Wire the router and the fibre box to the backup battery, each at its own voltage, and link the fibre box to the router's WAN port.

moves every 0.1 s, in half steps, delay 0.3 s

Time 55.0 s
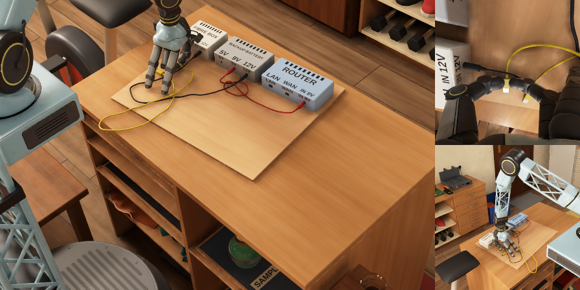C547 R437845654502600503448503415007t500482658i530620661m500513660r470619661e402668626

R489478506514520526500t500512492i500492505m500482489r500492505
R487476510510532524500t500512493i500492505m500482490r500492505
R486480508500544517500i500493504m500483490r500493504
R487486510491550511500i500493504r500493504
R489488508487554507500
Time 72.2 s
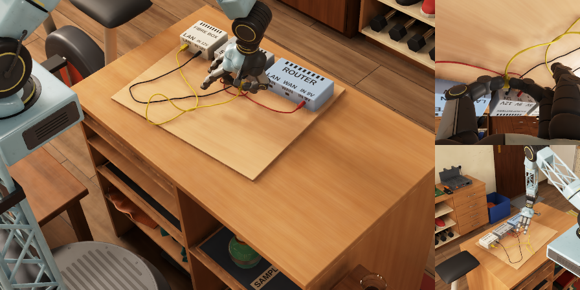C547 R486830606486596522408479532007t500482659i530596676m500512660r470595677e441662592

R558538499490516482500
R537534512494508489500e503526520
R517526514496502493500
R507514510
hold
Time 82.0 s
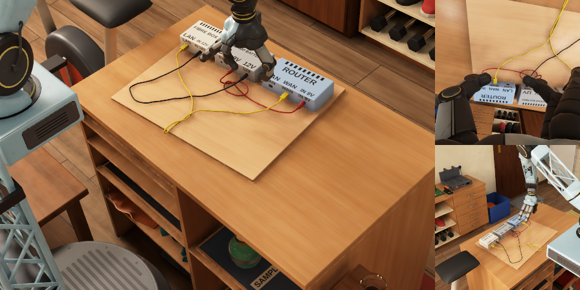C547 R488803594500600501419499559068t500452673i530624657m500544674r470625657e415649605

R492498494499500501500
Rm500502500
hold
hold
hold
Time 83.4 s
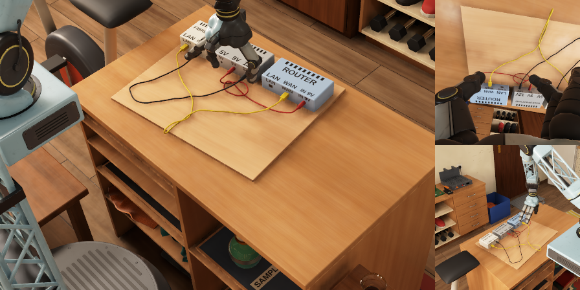C547 R480801594500600500419499559090t500442676i530624657m500556678r470625657e407643604

R445532584501502501500t500510486m500489485e453522543
R445532584501502501500t500511486m500490490e453522540
R447532583501502501500t500510490m500490495
R447532583501502501500t500507494m500490498
R445534584501502501500t500504498m500489500
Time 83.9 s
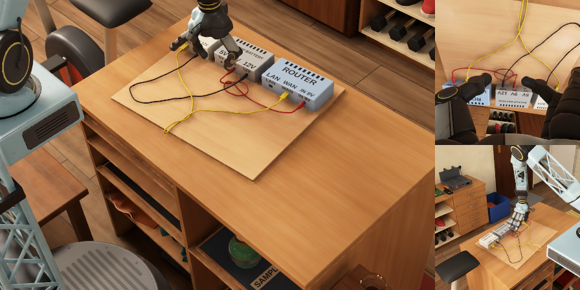C547 R467808615499600500420499561056t500457668i530624657m500537665r470625657e397647614

R444532586t500503500m500489500
R444532583503502500500t500505502m500495500
R447530583503502500500t500507501m500495500e454528531
R445532581503502503500t500509500
R447534583503502503500t500503500m500499500
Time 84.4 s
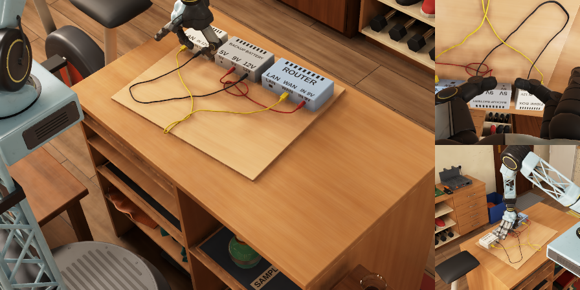C547 R453816637498600500422498562031t500468657i530624657m500522660r470625657e386655624

R451544579501502501500t500501499i500499501m500496498r500498502
R457554570i500501499m500499500r500500501
R474568548503502500500t500504500
R490572527t500505500i500501499
R501560510t500501500
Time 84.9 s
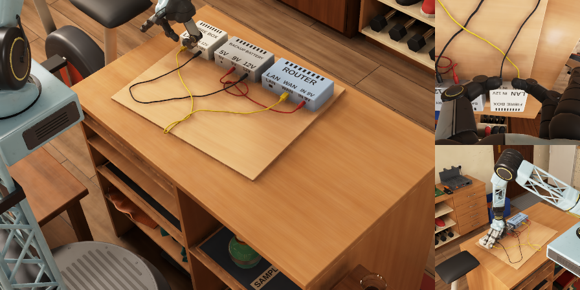C547 R439825658497600501423497564019t500475658i530624657m500517660r470624657e375664632

R503542503t500502499i500497502m500495498r500498502
R501524501t500501500i500499500m500498500r500500499
Rt500505500i500501500m500495500
Rm500496501
Rt500505500m500495500
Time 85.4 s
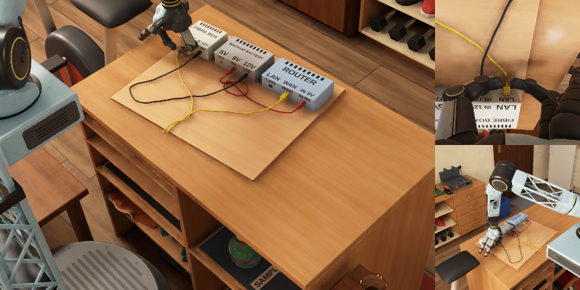C547 R435840666497600502424496565015t500478658i530624657m500516660r470624657e375676639

Rt500504500m500495500
Rt500504500m500496500
Rt500504500
Rt500504500
Rt500505500
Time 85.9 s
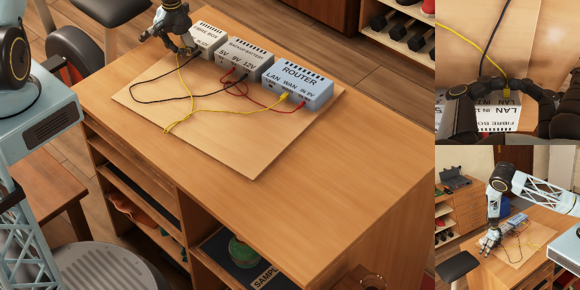C547 R436841666497600503424496564003t500483658i530625656m500509660r470620661e376677639

R501502499t500505500
Rt500501499i500499501m500498499r500505496
Rt500502498i500496503m500493497r500503497
Rt500504496i500493506m500489494r500499501
Rt500506496i500493506m500489493r500494505
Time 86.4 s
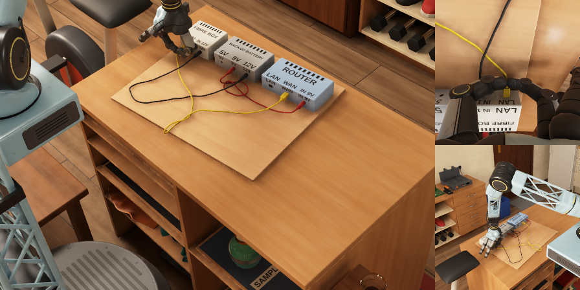C547 R436841666497600503424496564000t500488658i530625657m500508661r470619662e376677639

R504502501i500492506r500493506
R504502504i500492506r500492506
R506500506i500492506
R507498507i500492505r500495503
R510498507i500492505
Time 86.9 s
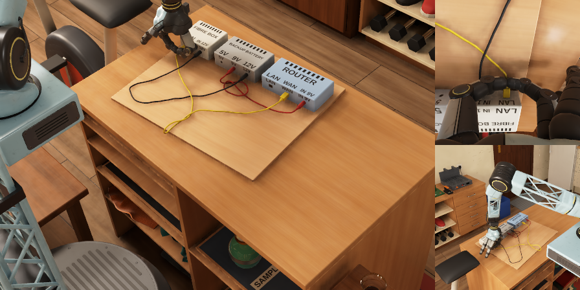C547 R436842666497600503424496564000t500488658i530617663m500507660r470616665e376678639

R510500507i500492505r500497502
R511498509i500492505r500495503
R513498510i500492504r500494503
R514498511i500494503r500497502
R513498510i500496502r500497501
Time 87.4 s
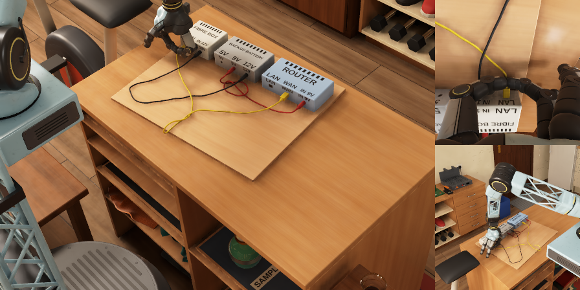C547 R436842666497600502424496564000t500488658i530605671m500507660r470608670e376678639

R513498510i500496502r500496502
Rr500498501
Rr500497501
Rr500497501
R506500503500500500500
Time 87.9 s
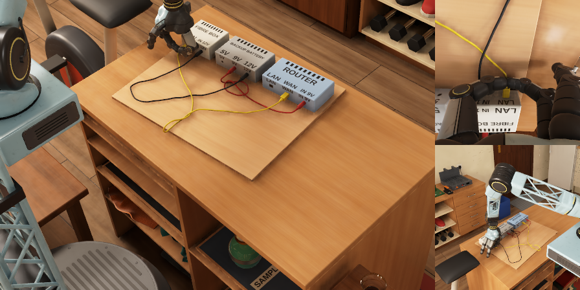C547 R437842667497600502424496565000t500488658i530597676m500507660r470601674e376679640

Rr500496501
R504500501r500497501
hold
hold
R501500499
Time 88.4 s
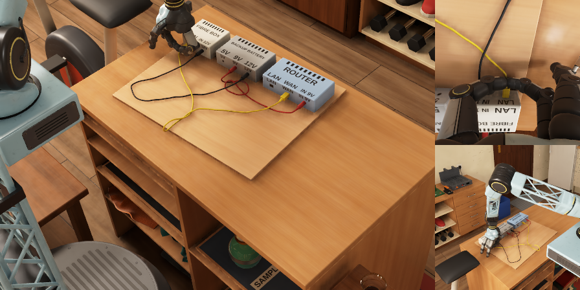C547 R437842668497600502424496565000t500488658i530595676m500507660r470597675e376679640

R499500496m500490494e499496499
R500500497t500502498i500506497m500495496r500507497
Rt500494500i500517491m500506499r500520489
Rt500488501i500523486m500514499r500522487
Rt500487502m500516500r500523484
Rt500491500i500513490m500512501
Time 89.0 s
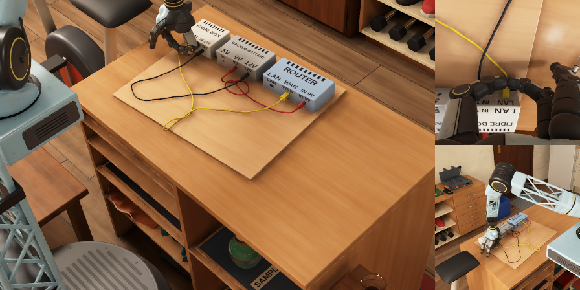C547 R437842668497600502424496564000t500488658i530595676m500507660r470596676e377679639

R501498499i500510492
R501482499
R501462496
R500438494
R500424492
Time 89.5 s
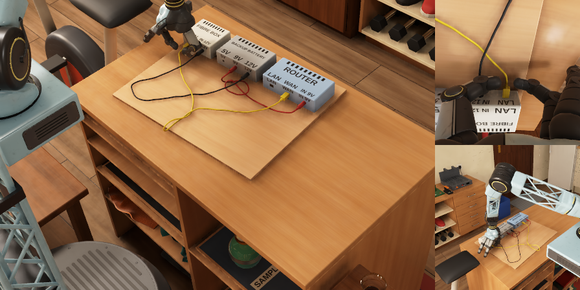C547 R438842668497600502424496565023t500476658i530621660m500522660r470623658e377679639

R499408487t500496500m500504500
R497398475t500493500m500508500
R492402452499500499500t500489501m500511500
R485416428t500488505m500512504e465420453
R480434413496500499500t500487509m500512509e471426450
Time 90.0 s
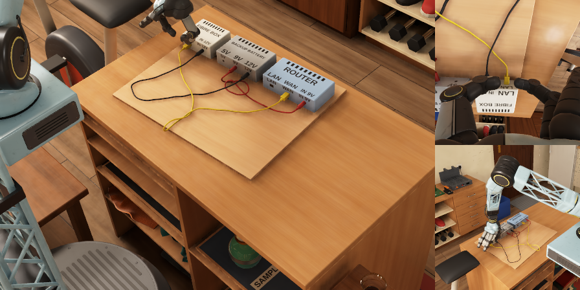C547 R438826667497600503424496564025t500475658i530625657m500523660r470624657e372667635

R480446408t500488513m500509512e474436453
R481460415496500499500t500489514m500507512e475450460
R482468428t500490510m500511510
R489476443t500490506m500512506
R492482457497500500500t500489502m500513503
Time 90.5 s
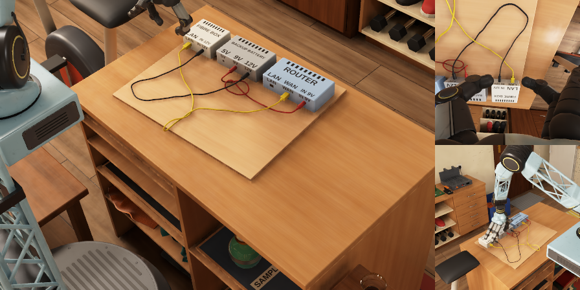C547 R434805650499600502424498564058t500459665i530625657m500540668r470624657e366647622

R495490474
Rt500495499m500505500
R501500496t500497499
hold
hold
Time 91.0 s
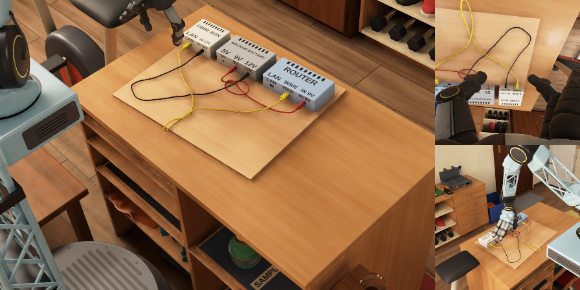C547 R430799637499600501424499565091t500442677i530625657m500556678r470624657e364638614

hold
hold
hold
hold
hold
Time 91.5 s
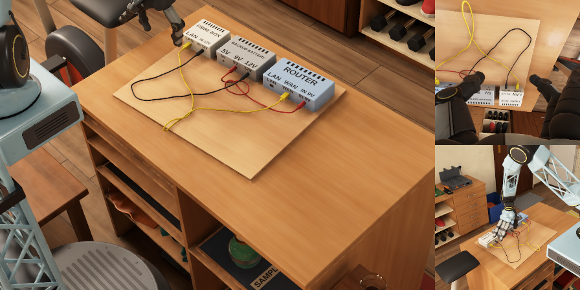C547 R430799637499600500424499565095t500439676i530625657m500558678r470624657e363638614

hold
hold
hold
hold
hold
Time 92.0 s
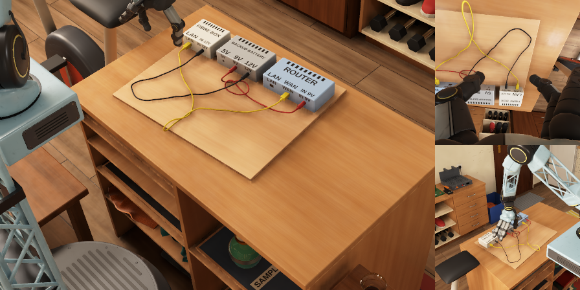C547 R430799637499600500424499565095t500439676i530625657m500558678r470624657e363639614

done
